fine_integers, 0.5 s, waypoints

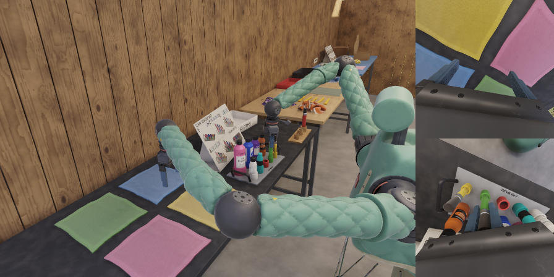R 541 -371 121, 0 0 -100, -31 95 0, 20. L 888 175 183, 0 0 -100, 0 100 0, 110. Base. Camera 401 1067 774, 31 -87 -39, -95 -32 -5
54067,-37067,12065,4919,-31002,-4,2017,88783,17501,18332,8,-31391,-36,11000,0,0,0

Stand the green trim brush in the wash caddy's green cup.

54035,-37031,10720,4968,-31060,-44,1488,88838,17533,18276,8,-31401,-18,11000,5,8,1
